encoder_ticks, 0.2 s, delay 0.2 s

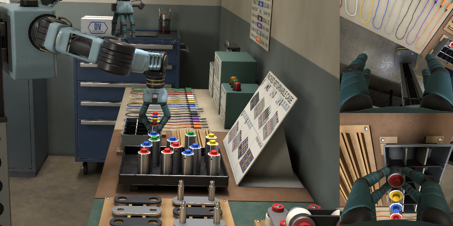R joints 73 72 -88 119 -101 81 74, 400 -281 83, 0 0 -100, -90 43 0, 22, tips 19 -19 131, 19 18 130, -19 19 130, -19 -19 130. L joints 124 41 -104 96 -64 97 -37, 464 173 337, 0 0 -100, 0 -100 0, 112, tips 19 66 131, 19 -66 131, -19 -66 131, -19 66 131. Torso joints 702. Base. Camera -364 -1911 603, 43 86 -26, 90 -44 3
2881,2862,1050,3407,894,2965,2890,22,19,-19,131,19,18,130,-19,19,130,-19,-19,130,3461,2519,866,3135,1319,3151,1623,112,19,66,131,19,-66,131,-19,-66,131,-19,66,131,702,0,0,2048

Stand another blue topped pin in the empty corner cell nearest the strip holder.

2946,2928,1120,3451,986,3063,2858,32,19,-24,132,19,24,131,-19,24,131,-19,-24,131,3461,2519,866,3135,1320,3151,1623,112,19,66,131,19,-66,131,-19,-66,131,-19,66,131,701,0,0,2048
